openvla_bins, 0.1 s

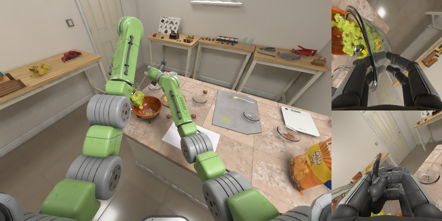R -113 -251 766, -55 -51 66, 71 14 69, 0, tips 21 27 116, 18 -11 78, -18 -15 81, -18 18 115. L -243 -164 636, -45 51 73, -88 -13 -46, 0, tips 19 4 145, 18 -10 147, -18 -11 147, -18 6 146. Base. Head 0 45. Camera 648, 0 -71 -71

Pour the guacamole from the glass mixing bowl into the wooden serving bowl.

139 128 129 129 129 127 0 128 128 128 128 128 127 128 128 128 128 128 128 128 128 128 128 128 128 0 128 128 128 128 128 128 128 128 128 128 128 128 128 128 128 128 128
